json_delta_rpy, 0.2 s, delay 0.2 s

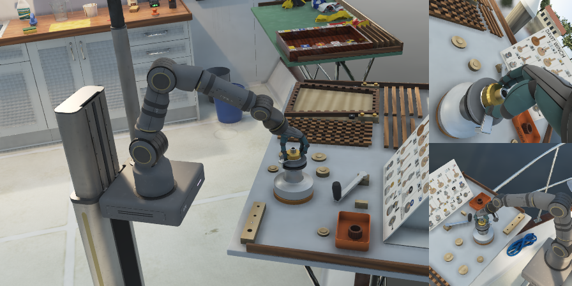R 510 130 158, -1 -1 -100, 87 49 -1, 40, tips 12 13 105, 18 65 105, 3 65 105. Base. Camera 727 -1302 1003, -28 83 -48, 96 28 -8

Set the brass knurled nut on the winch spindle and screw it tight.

{"arm": {"position": {"x": 0.2, "y": 0.0, "z": -0.1}, "rotation": {"roll": 0.0, "pitch": -0.1, "yaw": -13.9}, "grip": 0.31, "thumb": {"thumb_x": 1.2, "thumb_y": 1.0, "thumb_z": -0.9}}}
